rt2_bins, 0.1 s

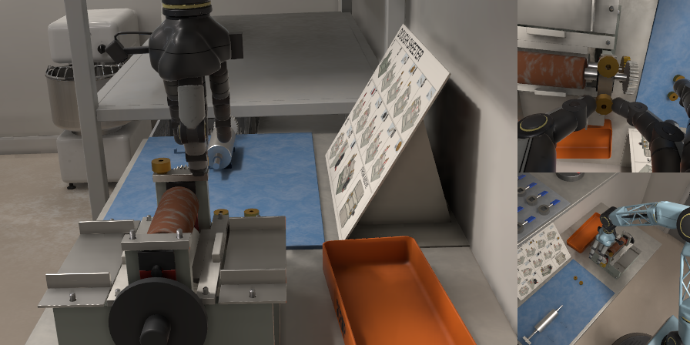R 697 -186 196, 0 0 -100, -13 99 0, 17, tips 0 -21 176, 30 94 176, 0 19 178, -30 94 177. Camera 892 -1083 503, -12 93 -35, 99 11 -4

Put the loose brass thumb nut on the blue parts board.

0 128 128 127 128 128 165 252 128 128 128 128 128 128 128 128 128 128 128 128
